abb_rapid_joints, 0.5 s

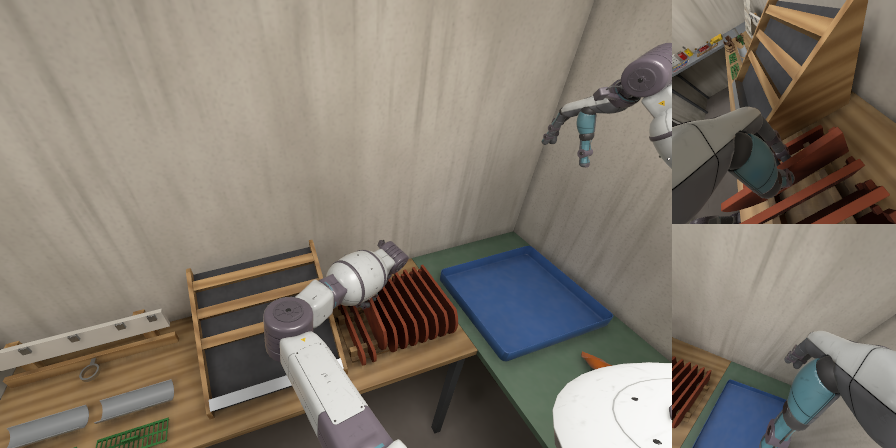R joints 122 52 -68 81 -101 98 -154, 723 -381 765, 0 0 -100, 100 0 0, 119, tips 21 -14 152, 30 130 154, 6 130 155. L joints 94 29 -98 82 71 -98 156, 771 151 189, 14 -20 -97, 14 -96 22, 7, tips 21 -39 153, 29 -67 154, 5 -67 155. Torso joints 554. Base. Camera -31 324 1182, 79 -7 -61, -13 -99 -5
T_ROB_R: MoveAbsJ [121.9,51.7,-68.2,80.8,-100.9,97.7,-153.6], vmax, fine, tool0;
T_ROB_R: g_MoveTo 119.0;
T_ROB_R: Set_thumb [21.3,-13.6,151.9];
T_ROB_R: Set_index [30.0,129.6,153.6];
T_ROB_R: Set_middle [5.7,130.3,154.5];
T_ROB_L: MoveAbsJ [94.2,28.6,-97.7,81.8,70.6,-97.9,155.5], vmax, fine, tool0;
T_ROB_L: g_MoveTo 7.1;
T_ROB_L: Set_thumb [21.0,-39.4,152.9];
T_ROB_L: Set_index [29.4,-66.7,154.5];
T_ROB_L: Set_middle [5.0,-67.3,155.3];
Set_torso [554.4];
Set_base [0.0,0.0,0.0];

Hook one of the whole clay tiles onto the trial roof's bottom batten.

T_ROB_R: MoveAbsJ [121.5,51.9,-68.4,81.1,-100.9,97.6,-153.4], vmax, fine, tool0;
T_ROB_L: MoveAbsJ [98.9,38.5,-93.7,97.6,69.3,-96.7,160.4], vmax, fine, tool0;
T_ROB_L: g_MoveTo 0.0;
T_ROB_L: Set_thumb [24.5,-67.0,142.1];
T_ROB_L: Set_index [28.8,-47.9,146.3];
T_ROB_L: Set_middle [6.3,-55.4,149.5];
Set_torso [555.6];
Set_base [-0.1,0.0,0.0];
